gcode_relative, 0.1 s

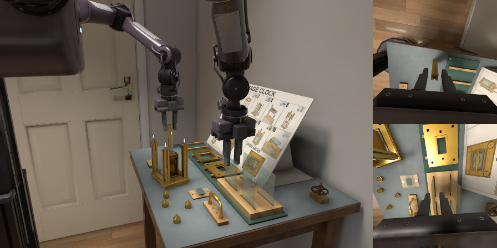R 507 -128 102, 0 0 -100, 100 2 0, 20. L 430 264 93, 0 0 -100, 100 9 0, 29. Base. Camera 168 -739 411, 30 91 -28, 95 -32 0

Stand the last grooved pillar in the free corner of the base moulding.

T2 G91 G1 X0.0 Y0.0 Z0.0 A0.0 B0.0 C0.0 S3.4
